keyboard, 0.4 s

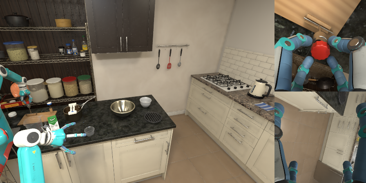R -321 543 549, 46 61 64, 87 -45 -19, 126, tips 0 -73 123, 72 0 123, 0 72 123, -72 0 123. L -1063 719 1195, 1 100 -9, -1 -9 -100, 38, tips 0 26 124, 26 0 124, 0 -26 123, -25 0 123. Base. Camera 886, 1 44 90, 100 -1 0

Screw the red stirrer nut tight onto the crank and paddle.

L> a1 e5 x13 thumb 0 -7 0 index -6 0 0 middle 0 6 0 ring 7 0 0
